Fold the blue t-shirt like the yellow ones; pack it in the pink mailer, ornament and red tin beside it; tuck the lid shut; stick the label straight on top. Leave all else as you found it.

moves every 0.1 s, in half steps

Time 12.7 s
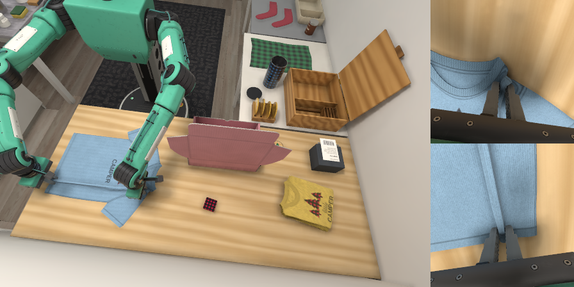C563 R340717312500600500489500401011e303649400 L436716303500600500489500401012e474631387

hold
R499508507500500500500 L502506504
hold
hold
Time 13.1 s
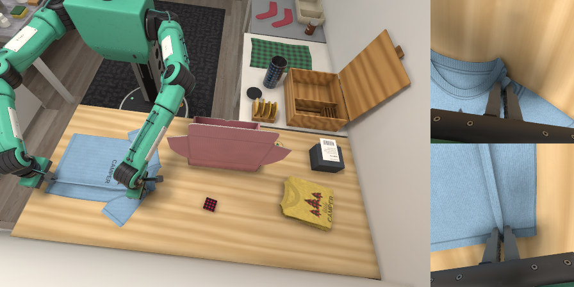C563 R339717312500600500489500401007e303649400 L436716303500600500489500401007e474632387

hold
L502508504
hold
hold
L502506504
hold
hold
hold
L502508504
hold
L502506504
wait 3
L502508504
hold
hold
L502506504
R500510504
hold
R499508507
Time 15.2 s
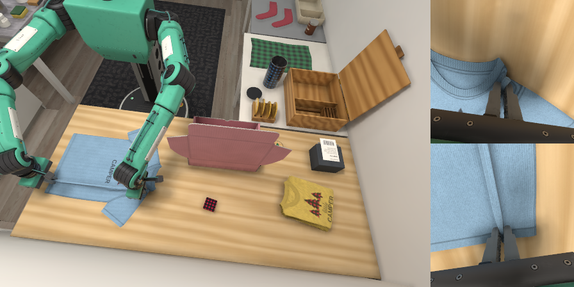C563 R339717312500600500489500401007e303649400 L436716303500600500489500401007e474632387

L502508504
hold
hold
hold
L502506504
hold
hold
hold
L502508504
hold
hold
L502506504
R499510507
hold
hold
R499508507 L502508504
hold
hold
hold
L502506504
hold
hold
hold
hold
hold
hold
L502508504
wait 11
L502506504
R499506507 L502504504
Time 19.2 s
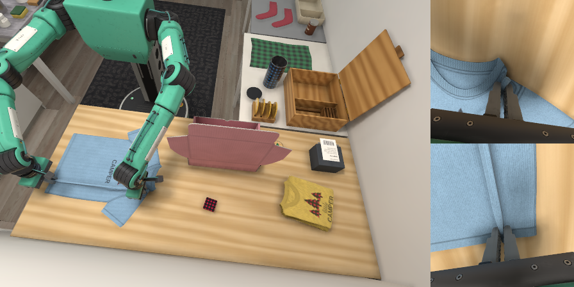C563 R339717312500600500489500401007e303649400 L436716303500600500489500401007e474632387

R499504507 L502500504e475546489
R498500505 L502498504e474548488
R499496507 L503494505499500498495e472542487
R499492507 L501490506e469538486
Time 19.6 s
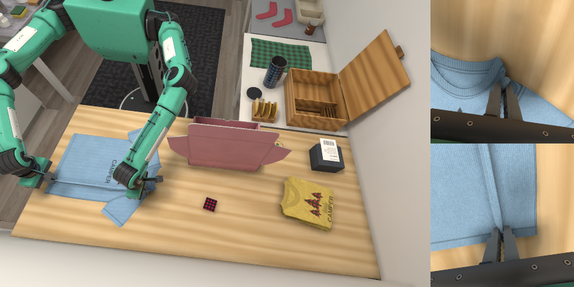C563 R339716312500600500489500401006e302649400 L437715302500600500489500401004e476633387

R499490507 L501490506e470538487
R498492505500500500495 L503492505500500500500e467540486
R500494504 L502494504
R500496504
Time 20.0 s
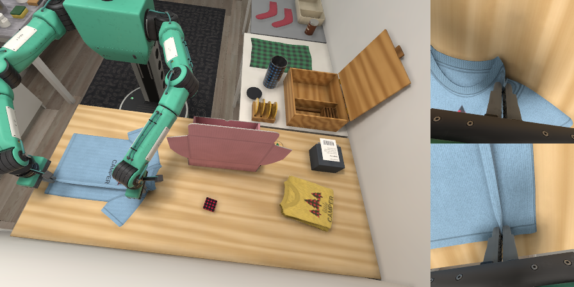C563 R340714311500600500489500401004e302648400 L437714303500600500489500401004e477634388

L500496504
hold
R499500507
hold
hold
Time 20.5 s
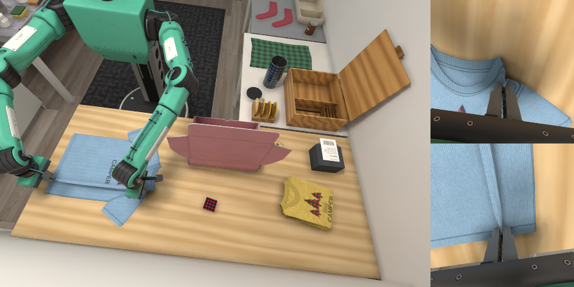C563 R339714312500600500489500401004e302648400 L437713303500600500489500401004e477634388

hold
R498492505498500501500 L497492503
R495482504496500500500 L495482504496500500500
R491470504494500501500 L495470503494500501500
R489462505492500502500 L494462501494500501500
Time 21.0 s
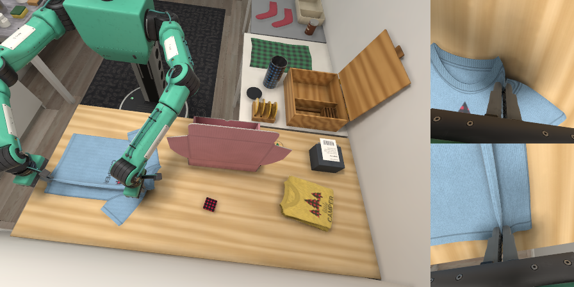C563 R339710311500600498489498401004e300645401 L436710302500600498489498401004e478632388

R490454502492500502500 L489454501491500500500
R487446501489500501500 L489448501489500501500
R490442502489500501500 L491442500487500501500e475490494
R491440500487500501500 L495442498487500501500
